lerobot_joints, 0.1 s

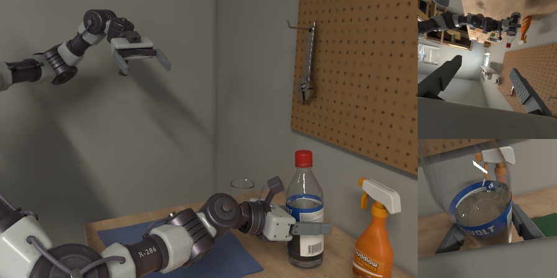R joints 39 34 -46 79 15 -34 -136, 783 -300 142, 97 -10 -20, -9 -99 7, 71. L joints 87 51 -49 100 -63 35 -104, 529 101 442, 11 -92 -38, 99 10 4, 104. Torso joints 798. Camera 304 -829 517, 38 88 -28, 92 -40 0
{"right_j1.pos": 39.2, "right_j2.pos": 33.9, "right_j3.pos": -46.2, "right_j4.pos": 79.4, "right_j5.pos": 15.1, "right_j6.pos": -33.8, "right_j7.pos": -136.1, "right_grip.pos": 68, "left_j1.pos": 86.6, "left_j2.pos": 50.7, "left_j3.pos": -49.0, "left_j4.pos": 99.6, "left_j5.pos": -63.2, "left_j6.pos": 34.6, "left_j7.pos": -104.2, "left_grip.pos": 100, "t1.pos": 798.4}

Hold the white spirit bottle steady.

{"right_j1.pos": 37.5, "right_j2.pos": 36.1, "right_j3.pos": -48.6, "right_j4.pos": 85.3, "right_j5.pos": 19.8, "right_j6.pos": -33.7, "right_j7.pos": -140.5, "right_grip.pos": 64, "left_j1.pos": 94.1, "left_j2.pos": 43.3, "left_j3.pos": -55.4, "left_j4.pos": 100.2, "left_j5.pos": -66.4, "left_j6.pos": 25.2, "left_j7.pos": -112.9, "left_grip.pos": 62, "t1.pos": 798.4}
